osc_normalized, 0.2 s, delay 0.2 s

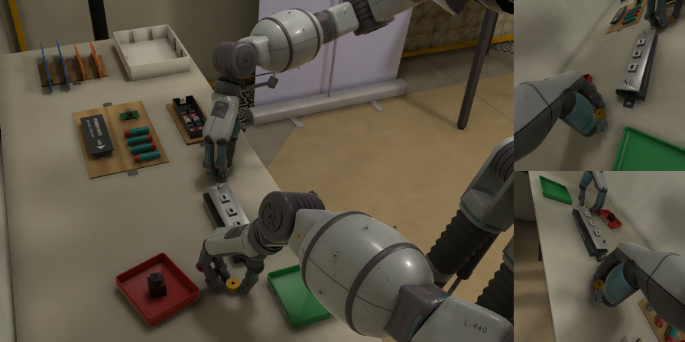R 514 -337 21, 0 0 -100, 62 78 0, 24, tips 21 36 154, 34 80 155, 9 81 155. L 578 34 22, 0 0 -100, -79 62 0, 26, tips 22 -35 153, 34 -82 154, 9 -81 154. Camera 738 777 858, -21 -77 -60, -97 26 1

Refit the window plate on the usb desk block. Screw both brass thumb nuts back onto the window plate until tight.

[0.000, 0.000, 0.000, 0.000, 0.000, 0.000, 0.97, -0.002, 0.012, -0.003, -0.001, -0.009, -0.004, -0.003, -0.014, -0.007, 0.000, 0.000, 0.000, 0.000, 0.000, 0.000, 0.95, 0.010, -0.102, -0.030, -0.006, 0.042, -0.012, -0.002, 0.043, -0.018]
